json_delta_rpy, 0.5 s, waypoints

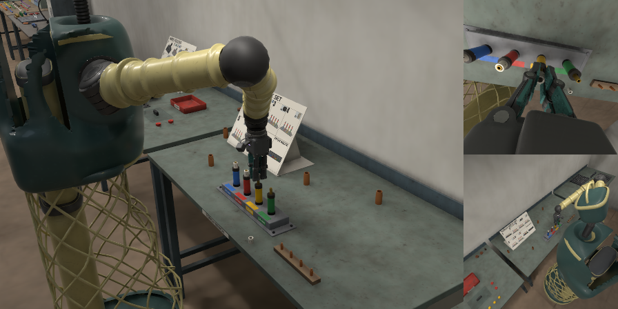R 522 -276 153, 0 0 -100, 5 -100 0, 12. Base. Camera -44 -1700 957, 29 86 -43, 94 -34 -5

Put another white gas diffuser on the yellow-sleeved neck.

{"arm": {"position": {"x": -0.8, "y": 0.3, "z": -12.5}, "rotation": {"roll": 0.0, "pitch": 0.0, "yaw": -0.1}, "grip": 0.07}}
